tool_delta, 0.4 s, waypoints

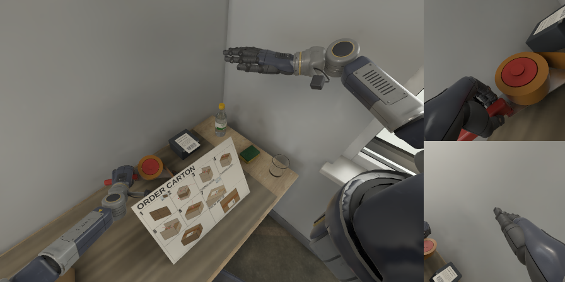R 108 327 504, -54 82 19, -77 -57 28, 28, tips 56 104 74, 26 141 100, 4 153 102, -18 145 97, -39 123 85. L -355 739 409, -22 90 38, 11 41 -90, 15, tips 16 -29 124, 21 -61 125, 5 -58 123, -12 -57 119, -27 -55 108. Base. Head -20 50. Camera 829, 0 77 64, 100 0 0

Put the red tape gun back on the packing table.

R500499500500500499499i500503496m500500500r500500500l500500500 L498532509480505481485t499455476i499516493m500518490r500504498l500501500 B500500500 E499500
